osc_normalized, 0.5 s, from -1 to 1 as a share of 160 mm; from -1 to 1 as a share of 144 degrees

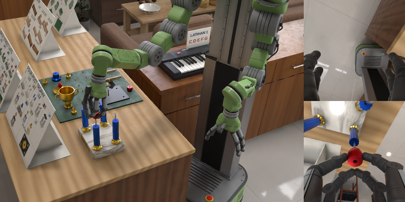R 685 -215 992, 26 -2 -96, 10 100 1, 24, tips 18 -18 146, 18 21 146, -18 5 146, -18 -5 146. L 384 252 908, 0 0 -100, 0 -100 0, 126, tips 18 74 147, 18 -74 147, -18 -74 147, -18 74 147. Base. Camera 1532 731 1956, -65 -49 -58, -63 78 4

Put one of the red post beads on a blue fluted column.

[-0.002, -0.001, -0.062, 0.000, 0.000, 0.000, 0.86, 0.000, 0.000, 0.000, 0.000, 0.000, 0.000, 0.000, 0.000, 0.000, 0.000, 0.000, 0.000, 0.000, 0.000, 0.000, 0.000, 0.000, 0.000, -1.00, 0.000, 0.000, 0.000, 0.000, 0.000, 0.000, 0.000, 0.000, 0.000, 0.000, 0.000, 0.000, 0.000, 0.000, 0.000]
